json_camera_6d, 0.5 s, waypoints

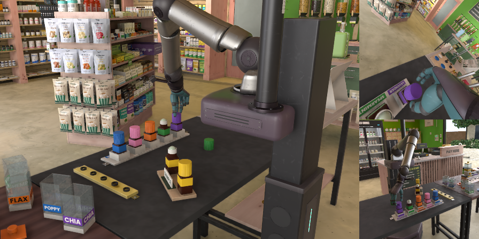R -13 -35 1625, 0 95 30, 25 -29 92, 55, tips 15 12 124, 24 82 125, 6 82 126, -10 40 65, -22 40 57. Base. Camera 582, 0 -95 -30
{"arm": {"position": [-0.013, -0.035, 1.625], "rotation": [-0.967, -0.077, 0.242, 0.254, -0.290, 0.923], "gripper": 0.055, "thumb": [0.015, 0.012, 0.124], "index": [0.024, 0.082, 0.125], "middle": [0.006, 0.082, 0.126], "ring": [-0.010, 0.040, 0.065], "little": [-0.022, 0.040, 0.057]}, "base": [0.000, 0.000, 0.000]}

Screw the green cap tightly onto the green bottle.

{"arm": {"position": [0.033, -0.045, 1.570], "rotation": [-0.819, 0.178, -0.545, -0.574, -0.253, 0.779], "gripper": 0.054, "thumb": [0.015, 0.012, 0.124], "index": [0.024, 0.082, 0.125], "middle": [0.006, 0.082, 0.126], "ring": [-0.010, 0.040, 0.066], "little": [-0.021, 0.040, 0.059]}, "base": [0.000, 0.000, 0.000]}
